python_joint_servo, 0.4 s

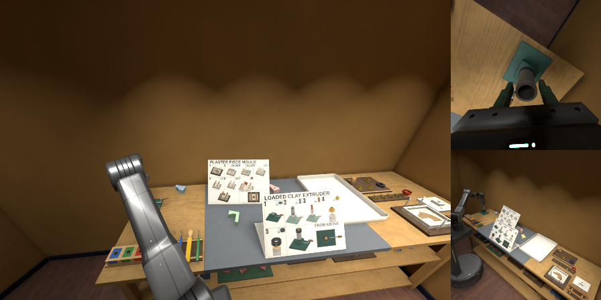R joints -21 70 33 0 77 -91, 762 197 140, -1 -1 -100, 93 37 -1, 53. Torso joints 525. Base. Camera -81 -30 796, 84 -31 -45, -34 -94 0
arm.servo_j([-0.364, 1.225, 0.584, -0.004, 1.339, -1.582])
arm.gripper.move(0.053)
torso.move(0.525)
base.move(0.000, 0.000, 0.000)

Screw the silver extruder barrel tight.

arm.servo_j([-0.363, 1.225, 0.580, -0.001, 1.341, -1.675])
arm.gripper.move(0.030)
